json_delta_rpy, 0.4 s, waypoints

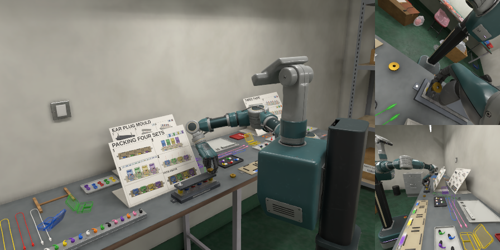R 499 -225 84, 1 -1 -100, -97 25 -1, 20, tips 15 28 124, 24 61 126, 7 66 125, -10 41 62, -21 40 56. Base. Camera -186 806 668, 60 -75 -27, -79 -61 -5

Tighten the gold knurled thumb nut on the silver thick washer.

{"arm": {"position": {"x": 0.5, "y": 0.0, "z": -0.5}, "rotation": {"roll": 0.6, "pitch": 0.1, "yaw": -49.5}, "grip": 0.06, "thumb": {"thumb_x": 1.9, "thumb_y": 15.5, "thumb_z": -4.0}, "index": {"index_x": -1.9, "index_y": -7.7, "index_z": -2.0}, "middle": {"middle_x": -0.9, "middle_y": -9.4, "middle_z": -3.0}, "ring": {"ring_x": 0.1, "ring_y": 0.9, "ring_z": -4.5}, "little": {"little_x": 0.1, "little_y": -0.2, "little_z": -3.2}}, "base": {"forward": 0.0, "left": 0.1, "turn_left": 0.0}}
